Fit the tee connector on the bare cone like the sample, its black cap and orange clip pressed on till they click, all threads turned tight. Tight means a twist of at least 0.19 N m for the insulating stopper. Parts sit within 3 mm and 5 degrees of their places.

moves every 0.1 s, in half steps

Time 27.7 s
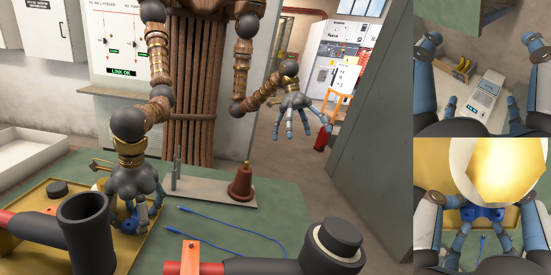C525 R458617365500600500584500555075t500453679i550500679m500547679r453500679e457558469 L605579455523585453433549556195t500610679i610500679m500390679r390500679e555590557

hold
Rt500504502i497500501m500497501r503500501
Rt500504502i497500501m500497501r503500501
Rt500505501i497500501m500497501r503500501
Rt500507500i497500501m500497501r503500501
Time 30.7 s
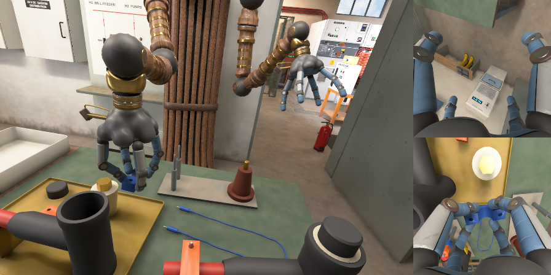C525 R458580365500600500584500555041t500478678i531500680m498539683r458504683e458523469 L605542455523585453433549557195t500610679i610500679m500390679r390500679e555555556

R500458503e499454493 L497460503e502458496
R498460501e499454493 L500460503e502460496
R498460501e499454493 L500460503e502460496
R500466503e499456496 L498466501e498460501
R500476503e499462496 L500478503e497466505
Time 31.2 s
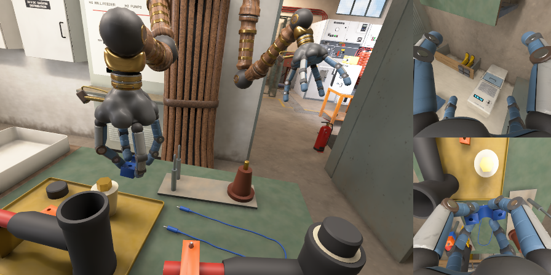C525 R458570365500600499584500555041t500478678i531500680m498539683r458504683e458512469 L605532455523585453433549556195t500610679i610500679m500390679r390500679e555544557

L497490503e498482501
hold
L500498503
hold
hold
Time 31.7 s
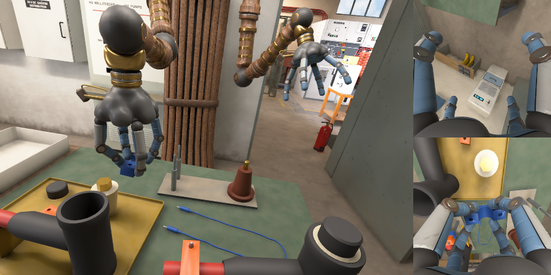C525 R458569364500600500584500555041t500478678i531500680m498539683r458504683e458510469 L605532455523585453433549556195t500610679i610500679m500390679r390500679e555542558

R505490509
R511486517
R525490529
R536498543500498500500
R548500559
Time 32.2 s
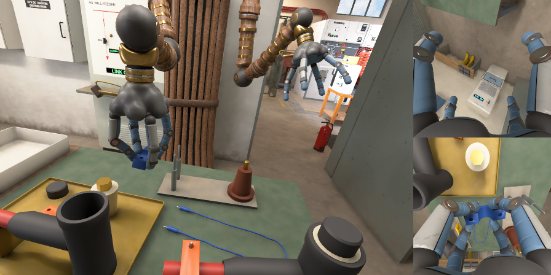C525 R464568372500600499583501555041t500478678i531500680m498538683r458504683e460514474 L605532455523585453433549556195t500610679i610500679m500390679r390500679e555542558

R555502571502496499500
R554502582502496499500
R548502588502496499500
R539504590502496499500
R529506590502496499500e498536565
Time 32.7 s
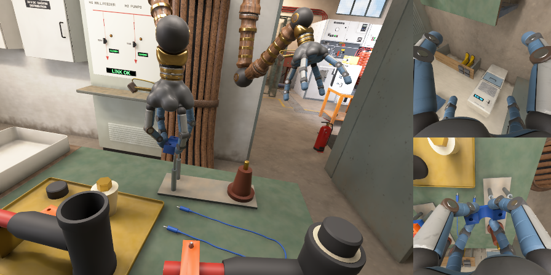C525 R478569395500600499581501559041t500478678i531500680m498538683r458504683e462526493 L605532455523585453433549556195t500610679i610500679m500390679r390500679e555542557

R518514579502496499500e494530558
R509520563
R503524537
R499522517
R497514505
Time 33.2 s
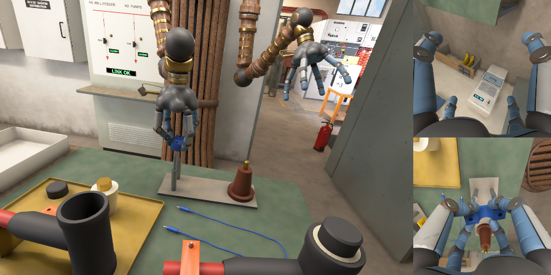C525 R480575406500600499580500560041t500478678i531500680m498538683r458504683e459532505 L605532455523585453433549556195t500610679i610500679m500390679r390500679e555542557

R497504503502500499500
hold
hold
hold
R500498503
hold
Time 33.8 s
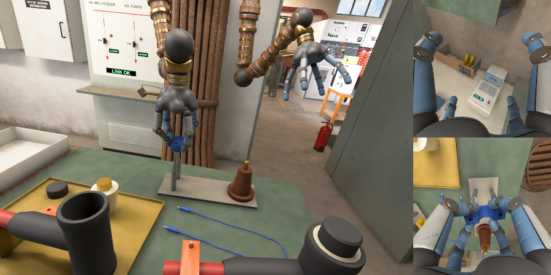C525 R480575406501600500580500560041t500478678i531500680m498538683r458504683e458533505 L605532455523585453433549556195t500610679i610500679m500390679r390500679e555542557

hold
R500498503
hold
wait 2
R496498501505502496500
R492500499509504489500
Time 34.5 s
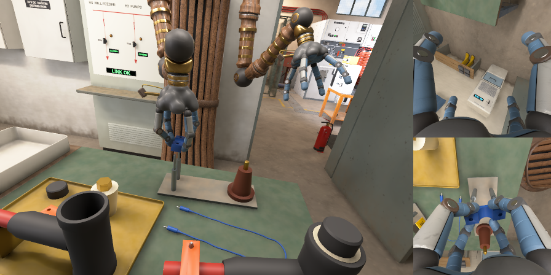C525 R480575407502600501581498559041t500478678i531500680m498538683r458504683e459532505 L605532455523585453433549556195t500610679i610500679m500390679r390500679e555542557

R490498498512504487500
R492498496512504487500
R493498498511506488500
R493498501511504491500
R496496501506502495500
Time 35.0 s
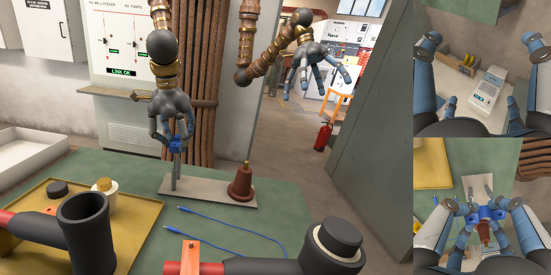C525 R478575406513598512582482555041t500478678i531500680m498538683r458504683e459530499 L605532455523585453433549556195t500610679i610500679m500390679r390500679e555542557

hold
hold
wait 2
R497500503
hold
R496500501
